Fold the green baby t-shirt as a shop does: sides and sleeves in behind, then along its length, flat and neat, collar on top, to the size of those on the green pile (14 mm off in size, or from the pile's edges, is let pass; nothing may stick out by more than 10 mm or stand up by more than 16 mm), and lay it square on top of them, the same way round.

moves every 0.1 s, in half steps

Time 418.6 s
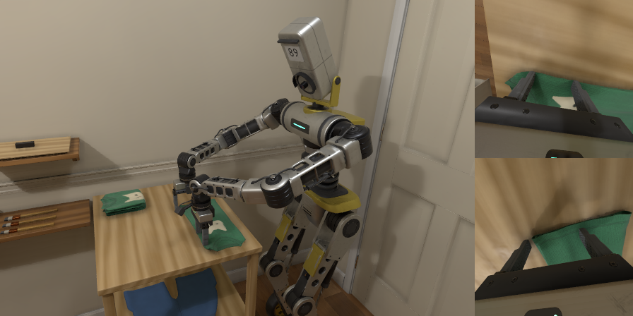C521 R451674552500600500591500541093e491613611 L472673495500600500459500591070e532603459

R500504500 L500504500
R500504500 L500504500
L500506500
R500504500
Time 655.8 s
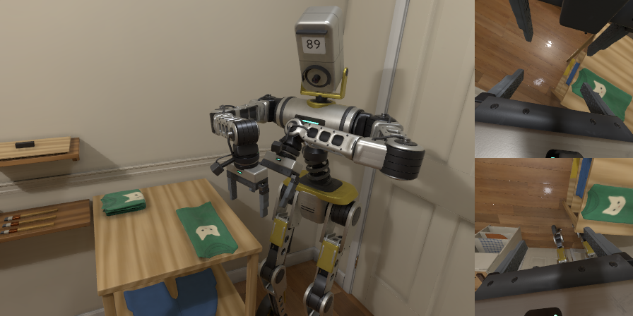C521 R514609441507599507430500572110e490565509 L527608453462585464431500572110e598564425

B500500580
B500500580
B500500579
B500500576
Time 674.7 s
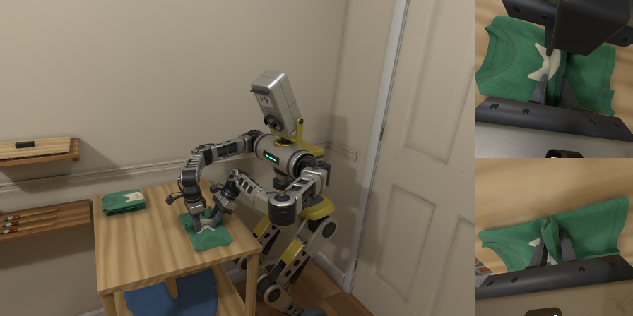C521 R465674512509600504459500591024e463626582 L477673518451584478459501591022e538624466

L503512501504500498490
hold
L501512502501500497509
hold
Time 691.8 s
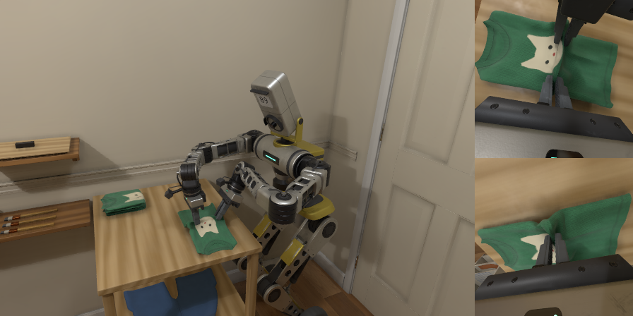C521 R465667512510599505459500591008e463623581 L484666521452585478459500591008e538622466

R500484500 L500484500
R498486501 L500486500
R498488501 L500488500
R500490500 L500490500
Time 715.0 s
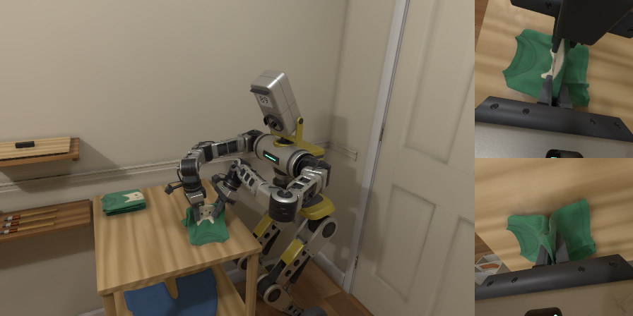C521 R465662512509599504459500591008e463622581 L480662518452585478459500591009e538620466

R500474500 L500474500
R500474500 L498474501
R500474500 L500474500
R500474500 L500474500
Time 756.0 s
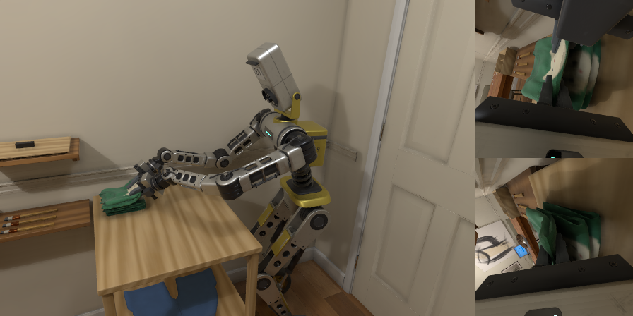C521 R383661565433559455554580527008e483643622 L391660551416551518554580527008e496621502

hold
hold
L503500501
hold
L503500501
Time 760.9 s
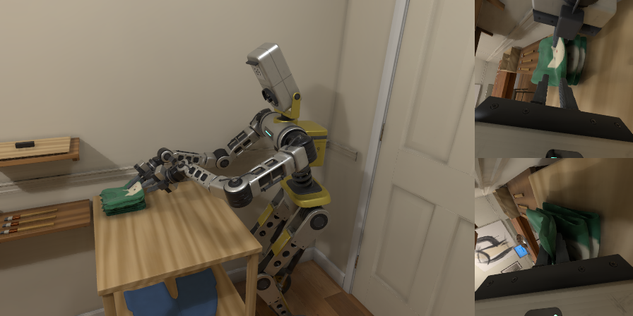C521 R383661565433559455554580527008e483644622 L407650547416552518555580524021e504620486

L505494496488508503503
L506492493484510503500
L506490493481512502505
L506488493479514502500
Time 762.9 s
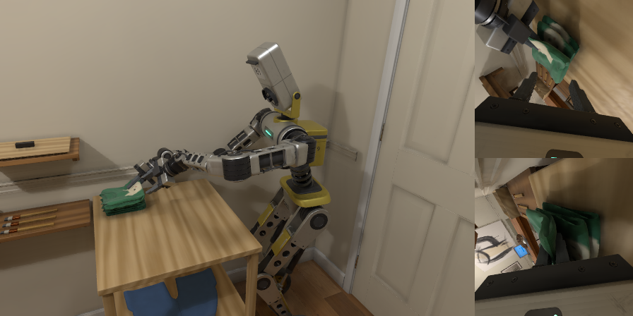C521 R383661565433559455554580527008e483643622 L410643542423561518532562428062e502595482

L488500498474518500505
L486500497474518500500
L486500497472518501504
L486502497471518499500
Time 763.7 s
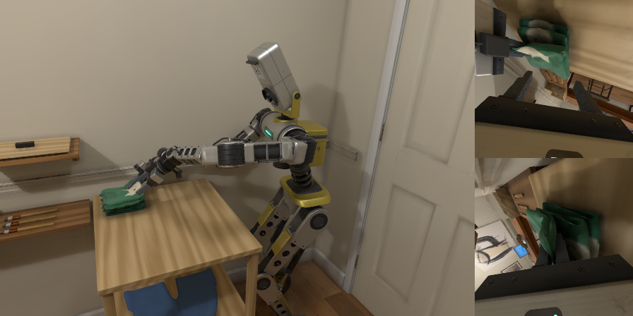C521 R383661565433559455554580527008e483643622 L403644541426567513508528404080e497588490

L484500498476516500503
L486500497478514501500
L486500497482512499503
L488500497485510500500
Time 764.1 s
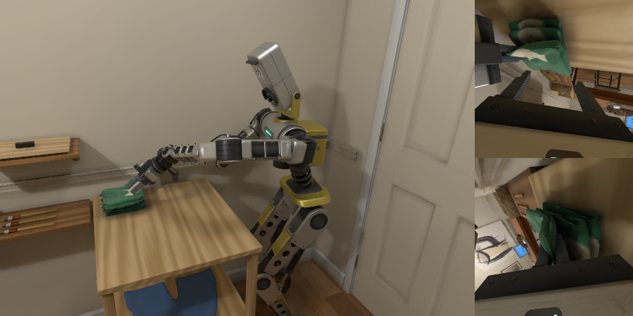C521 R383661565433559455554580527008e483643622 L400644541428569510497510401086e495586494

L489500500485510500500
L491500500487508501500
L492500497489506500500
L495500498494504501500
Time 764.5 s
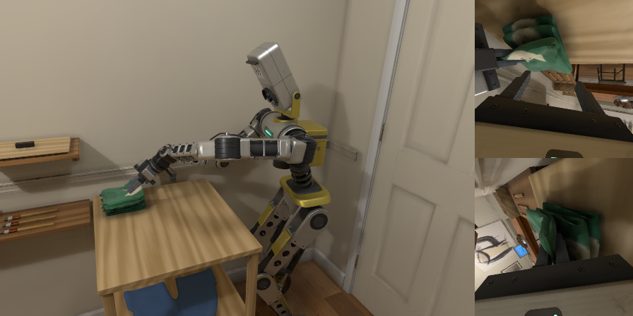C521 R383661565433559455554580527008e483643622 L398644540428569508491502400086e494585497

L497500499496502500505
L500500500498502501500
hold
L499500498500500500497
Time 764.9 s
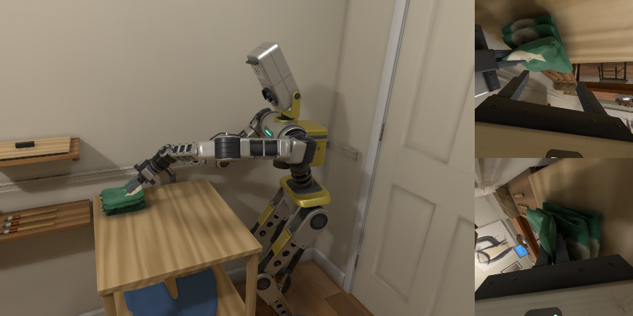C521 R383661565433559455554580527008e483643622 L398644540428569507490500401091e494585497

hold
hold
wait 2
R500500500499500498505
R499498498499500498506
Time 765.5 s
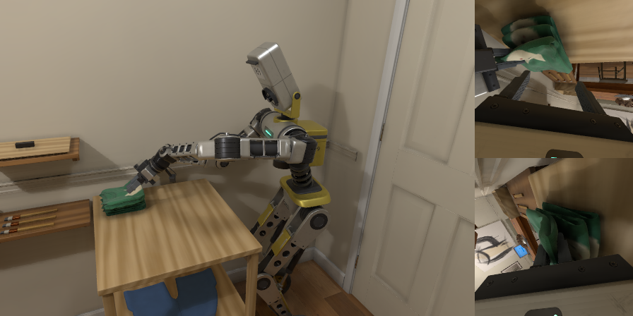C521 R383661565434560455554580526014e483643622 L398644540428569507490500401088e494585497

R497496499
R497496499500500500505
R497496499
hold
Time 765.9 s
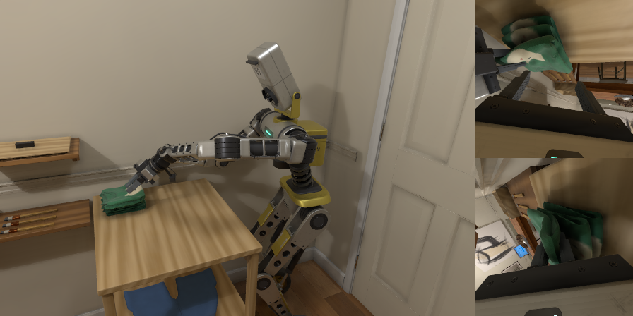C521 R383660565434560455554580526019e482642621 L398644540428569507490500401088e494585497

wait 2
R500498500
R503498501502502499500
R506496504
R507494506502502499500
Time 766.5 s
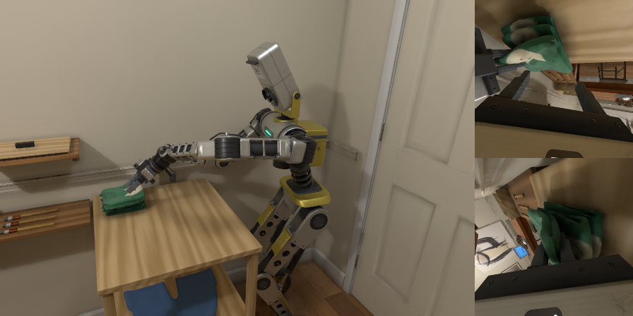C521 R383659565433560456555579526019e482643621 L398644540428569507490500401088e494585497

R507492506504502498500
R509492505504502498500
R511492506504504498500
R512492508504504498500
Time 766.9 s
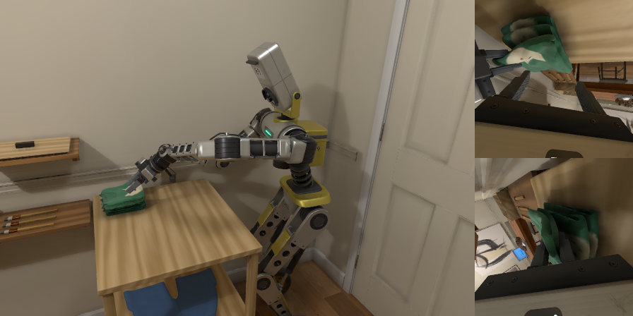C521 R385658566433562459556578527019e483643622 L398644540428569507490500401088e494585497

R512490508504502498500
R512490508504502498500
R511490506504504498500e500504509
R511492506504504498500e500502509 Le499494503
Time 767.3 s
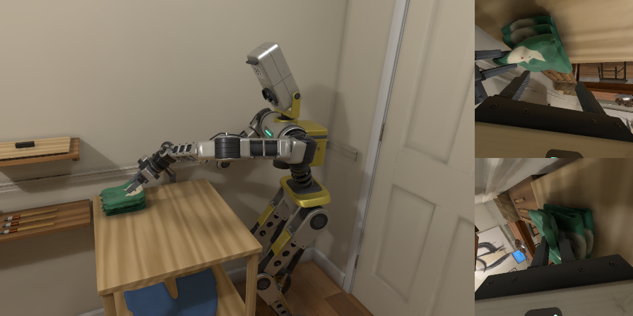C521 R388656568433564462558577528019e483644623 L398644540428569507490500401088e494586497

R511490506504502498500
R511490506503502497500
R512492508503502497500
R512490508506502498500
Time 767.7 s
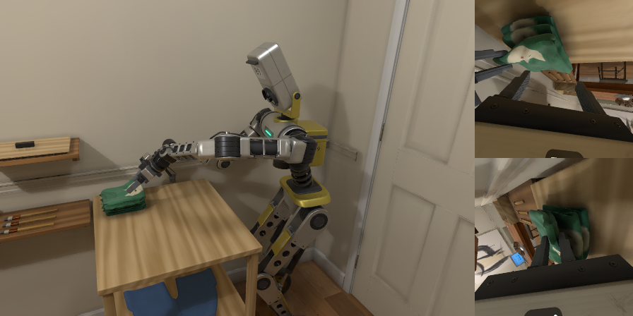C521 R390654569433566465559575529019e484645624 L398644540428569507490500401088e494585497

R514490507505504496500
R514488507505504496500
R514488507506502498500
R511488506504502498500
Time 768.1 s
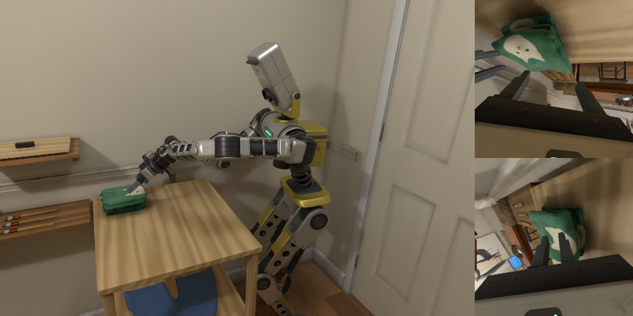C521 R394651571434569469562572530019e484645624 L398644540428569507490500401088e494585497

R511492504503502497500
R509494505503502497500
R505494502
R503496501502500499500
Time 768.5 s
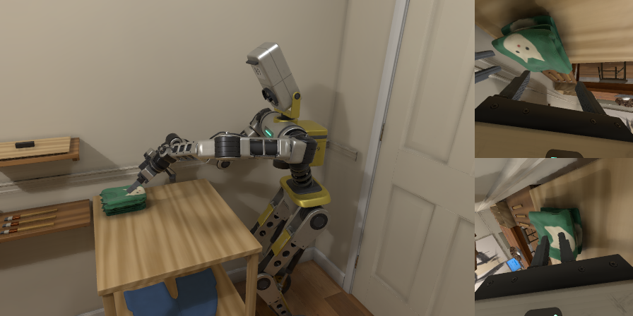C521 R396649572435571471564571531019e484645624 L398644540428569507490500401088e494585497

R503498501
hold
hold
hold
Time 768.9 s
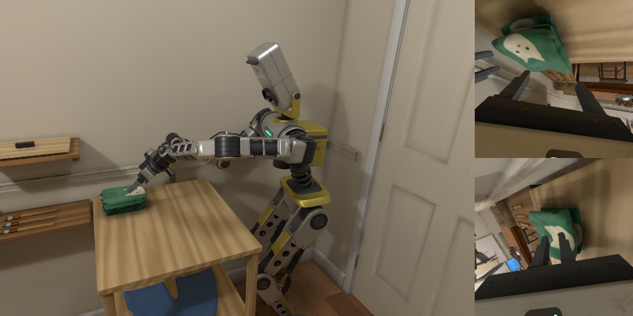C521 R396649572435571472564570531019e483645624 L398644540428569507490500401088e494585497

L496502500500500500495
L490504498501498502487
L487506499
L486508497501498502490
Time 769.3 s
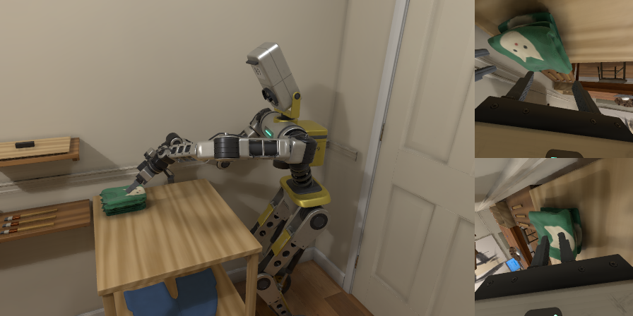C521 R396649572435571472564570531019e483645624 L396645540427568507491500400075e493586498

L483508496
L482508495501498502489
L481510497
L481510495499498503489
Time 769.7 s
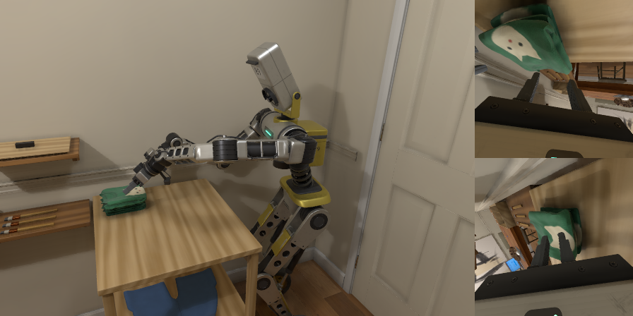C521 R396649572435571472564570531019e483645624 L392647539427568506492500400054e492589501

L481510495
L481510495501498502490
L479510496502498504500
L480510493501498502490
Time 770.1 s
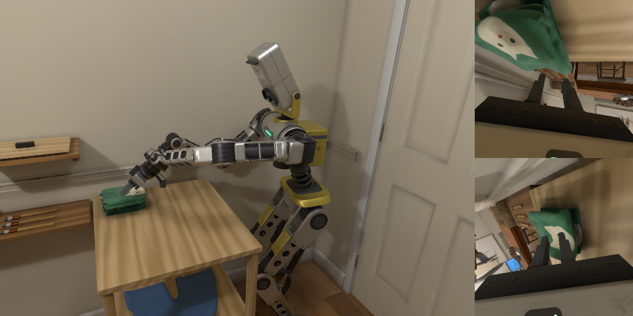C521 R396649572435571472564570531019e483645624 L387649538425566505493500400023e491593505

L481508495499498503500
L481508497499498503492
L483510496
L485508496501498502495
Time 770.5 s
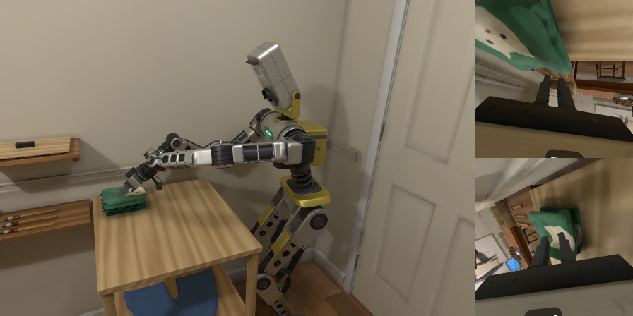C521 R396649572435571472564570531019e483645624 L383651537425566504494500400015e489596509

L488506497
L488504498501500502500
hold
hold
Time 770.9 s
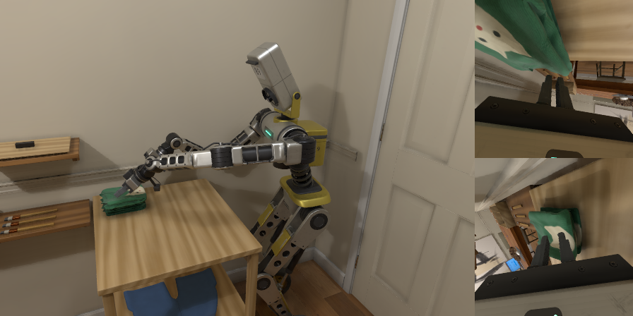C521 R396649572435571472564570531019e483645624 L381652537424565504495501400010e489599511

hold
L500500496499498503505
L500500491499498503508
L503500486500496504500
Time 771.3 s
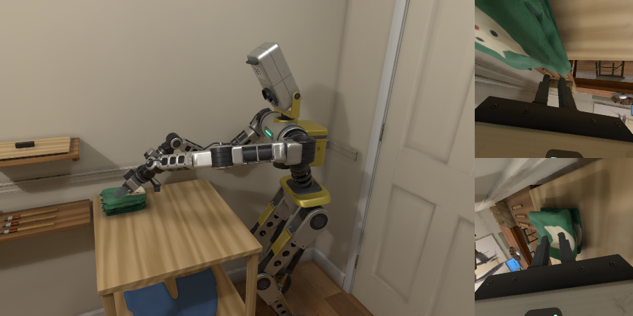C521 R396649572435571472564570531019e483645624 L381652536423563503496500400018e489599511

L505500481501494506509
L505500476500492509500
L506498473500492509511e505484481
L509500470500490509500
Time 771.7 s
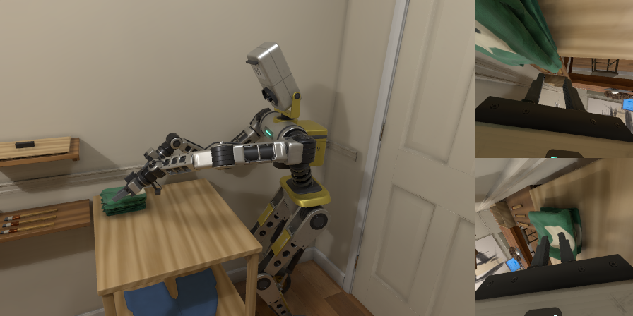C521 R396649572435571472564570531019e484644624 L382652530419558498502500400038e490596506

L508500468498490512511
L507502466498488512500
L506500469498488512510
L507500471498488512500
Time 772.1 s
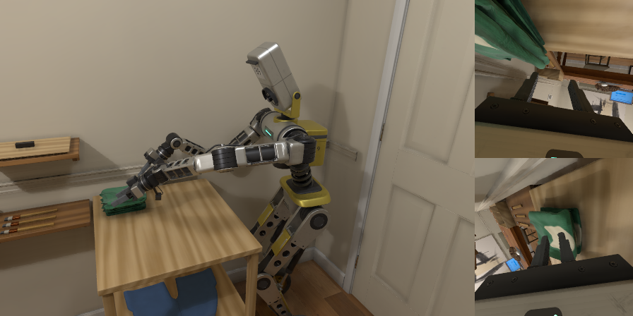C521 R396649572435571472564570531019e484644624 L384652523414551490511499401059e492597501

L505500472498490512508
L502500475498490512500
L503502481500490511507
L502504484498492510500
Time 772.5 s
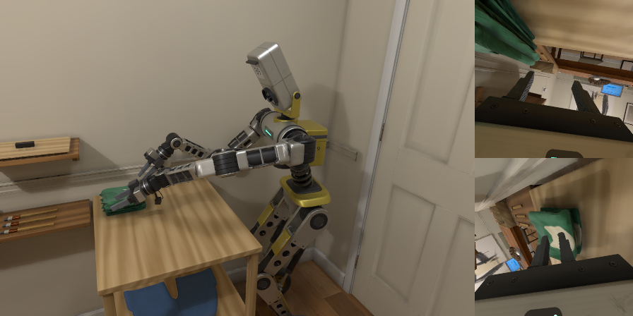C521 R396649572435571472564570531019e484644624 L385652518411543483518500402074e493600498

L498504486498492510507
L497508488498490510500
L497512488498490510507
L496514486496490511500
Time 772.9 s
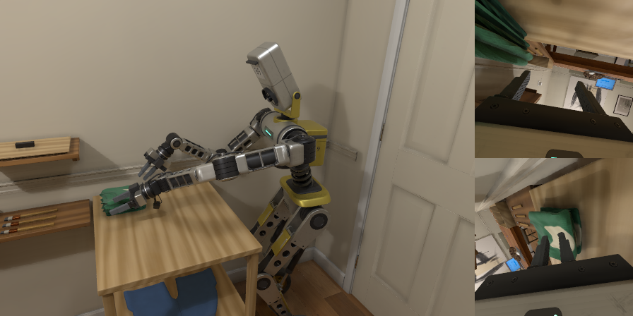C521 R396649572435571472564570531019e484644624 L384654515410536476525500403088e493604500

L498516486496490511507
L498518490498492510500
L497518488498490510506
L497518488497490508500
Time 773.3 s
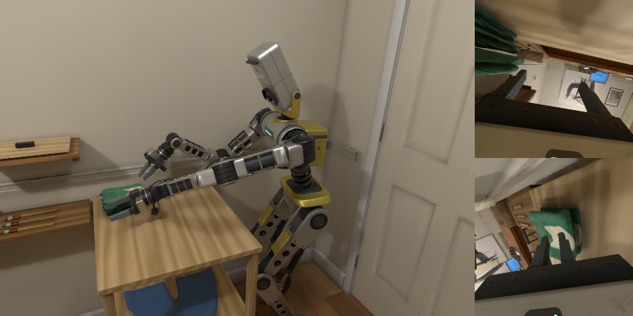C521 R396649572435571472564570531019e484644624 L383658512409529469532500405101e493610503

L496518491497492508505
L498518490497492508500
L499516492497494508503
L498512494497494508500
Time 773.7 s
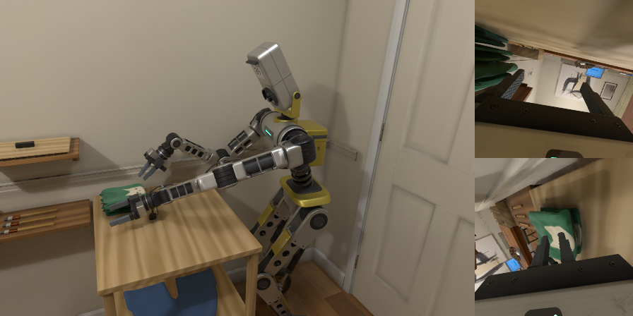C521 R396649572435571472564570531019e484644624 L383661511410524464537500407109e493615508

L498512496498496505500
L498508496499496503500
L500506496
hold
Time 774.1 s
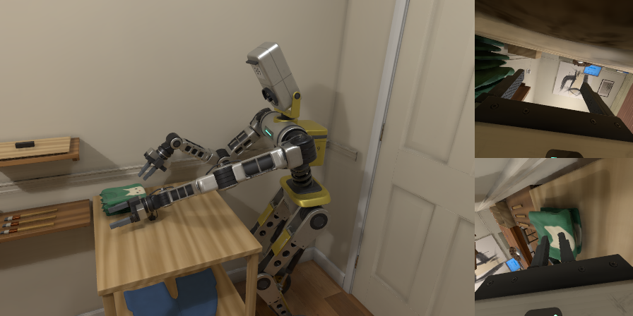C521 R396649572435571472564570531019e484644624 L382663510410521461540500408109e493618512

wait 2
L498500501
L499500503
L498500505
L498500505
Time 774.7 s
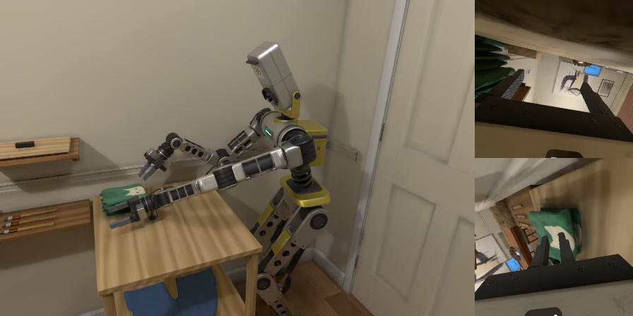C521 R396649572435571472564570531019e484644624 L382663510410521461540500408109e493618513

L498500505
L497500503
L497500503
L498500505
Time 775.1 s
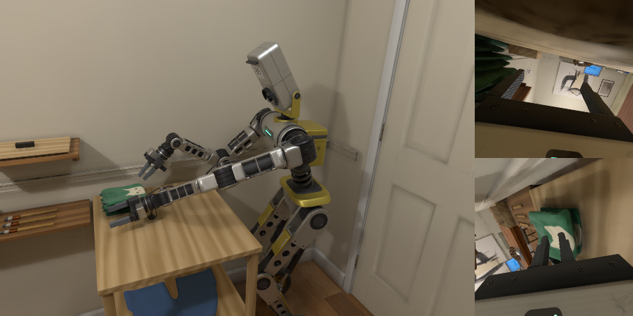C521 R396649572435571472564570531019e484644624 L382663511410521461540500408109e492619515

L499500507
L499502507
L498502505
L497500503
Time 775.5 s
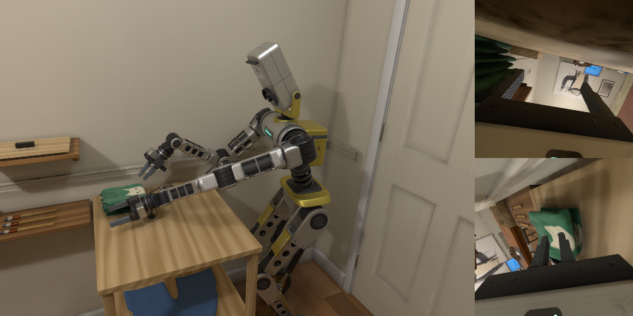C521 R396649572435571472564570531019e484644624 L381663513410521461540500408109e492619516

L497500503
L498500505
hold
hold
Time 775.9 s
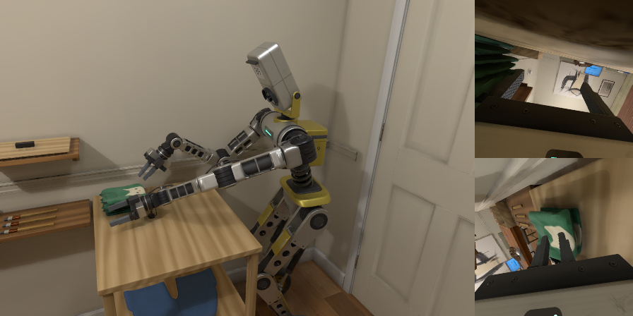C521 R396649572435571472564570531019e484644624 L381663513410521461540500408108e492620518

hold
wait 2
L501500497
L502500495
L503500492
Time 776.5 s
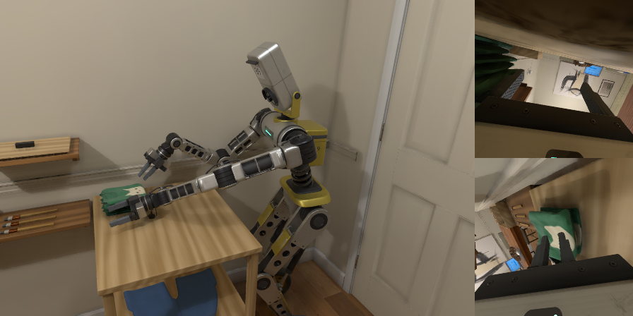C521 R396649572435571472564570531019e484644624 L381663513410521461540500408109e492619517

L503500492
L504500494
L504500494
L503498492
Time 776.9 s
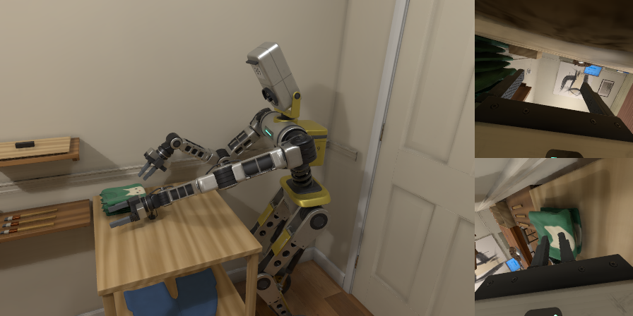C521 R396649572435571472564570531019e484644624 L382663511410521461540500408109e493619514

L502500495499502503500
L502500495
L504502494500500500500
L502500495
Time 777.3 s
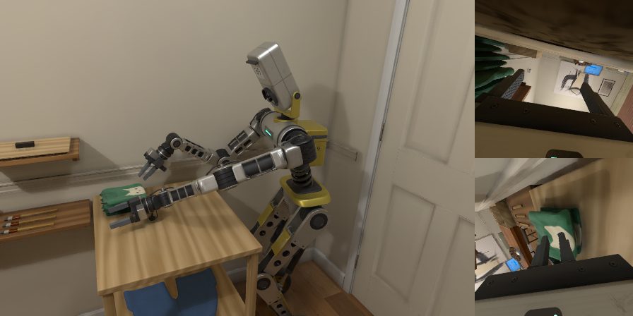C521 R396649572435571472564570531019e484644624 L383663510410520462539500408109e493618512

hold
hold
hold
L498498501500502500500
L496498500500506500500
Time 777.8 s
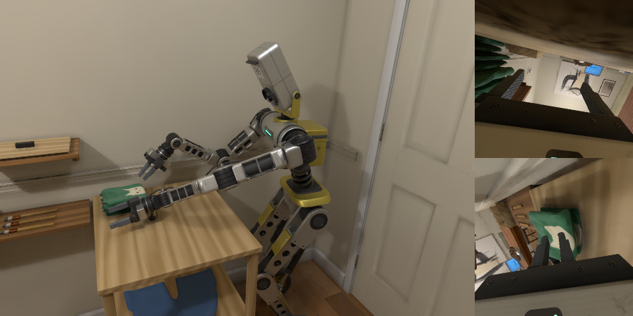C521 R396649572435571472564570531019e484644624 L382663510409520463538500408109e493618512

L493498499499508498500
L491496500499508498500
L488496498502510499500
L488496498502510499500
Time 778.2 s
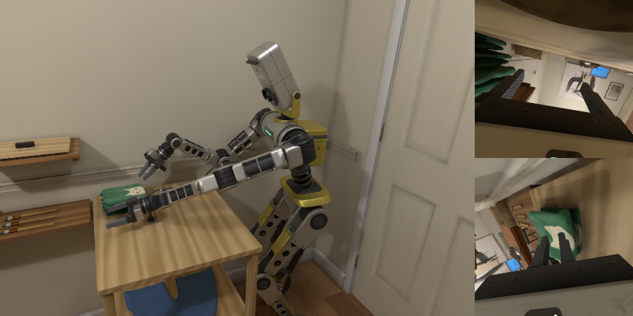C521 R396649572435571472564570531019e484644624 L380663510407521469532500405109e493618511

L489496500500510500500
L491496504500508500500
L494498502500506500500
L495498504
